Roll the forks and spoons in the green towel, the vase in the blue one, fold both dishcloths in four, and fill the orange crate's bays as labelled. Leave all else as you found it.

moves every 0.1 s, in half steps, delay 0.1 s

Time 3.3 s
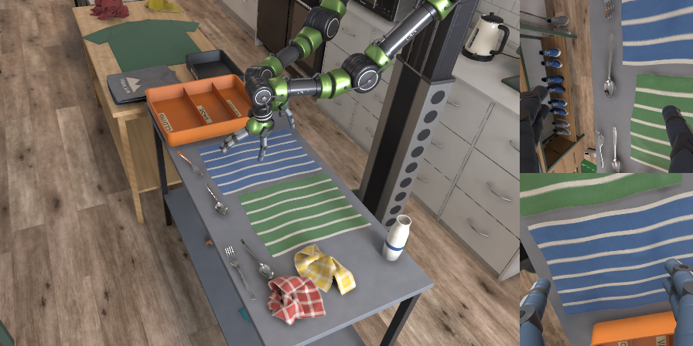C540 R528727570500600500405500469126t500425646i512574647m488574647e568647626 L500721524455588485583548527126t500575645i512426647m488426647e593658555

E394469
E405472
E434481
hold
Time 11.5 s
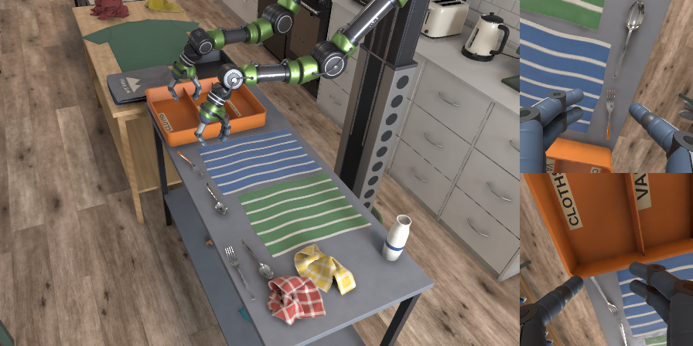C540 R440722613500600499597500526053t500465645i512534646m488534646e532660665 L473722543500600499418500443052t500535645i512466647m488466647e572660579

hold
hold
hold
hold
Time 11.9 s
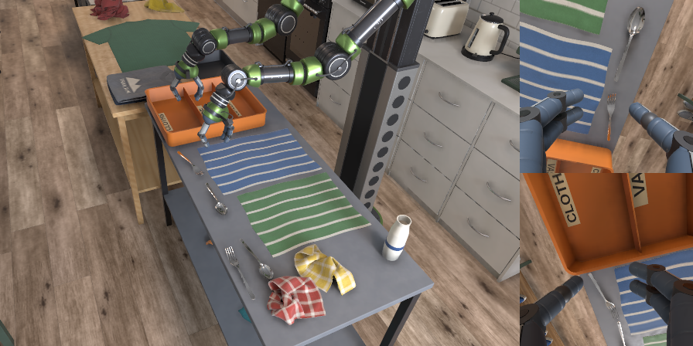C540 R443721612499600500596501526053t500465645i512534646m488534646e533660664 L476721541500600500418499442052t500535645i512466647m488466647e572660579

hold
hold
hold
hold
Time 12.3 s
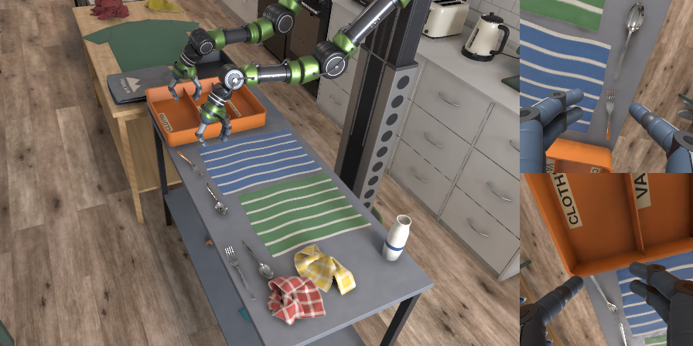C540 R441722613500600500597500526053t500465645i512534646m488534646e532660665 L474722542500600499418500443052t500535645i512466647m488466647e572660579

hold
hold
hold
R501498503
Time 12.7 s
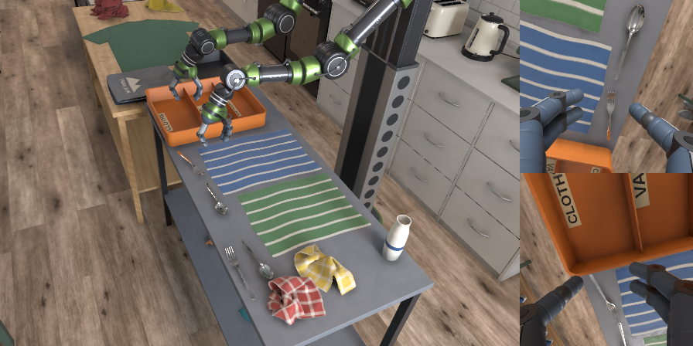C540 R442722612499600500597501526053t500465645i512534646m488534646e532660664 L475722542500600499418500443052t500535645i512466647m488466647e572660579

hold
Re496504498 Le496504498
hold
Re495514497 L504496502e496514498
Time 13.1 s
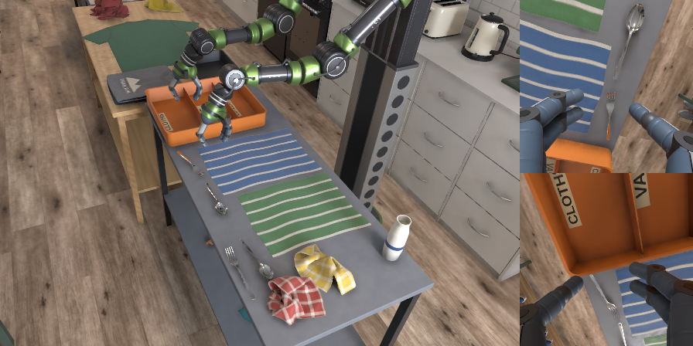C540 R442722613499600500597501526053t500465645i512534646m488534646e532660665 L474722542500600499418500443052t500535645i512466647m488466647e572660579

Re495516497 Le495516497
Re495522497 Le495522497
R502496501e495522497 Le495522497
Re495526497 Le495526497
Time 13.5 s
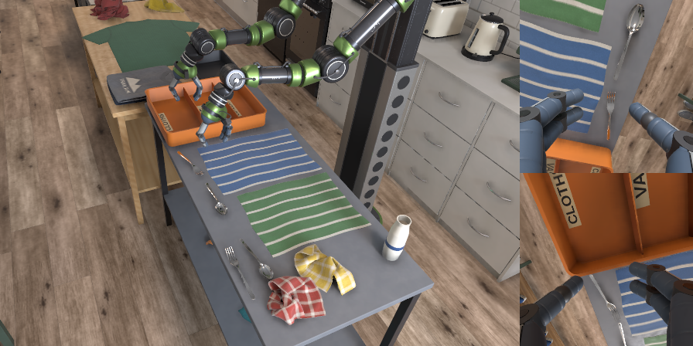C540 R442722612499600500597501526053t500465645i512534646m488534646e532664665 L475722542500600499418500443052t500535645i512466647m488466647e572664579

Re495528497 Le495528497
Re493532497 Le493532497
Re493532497 Le493534497
Re491534496 Le491536496
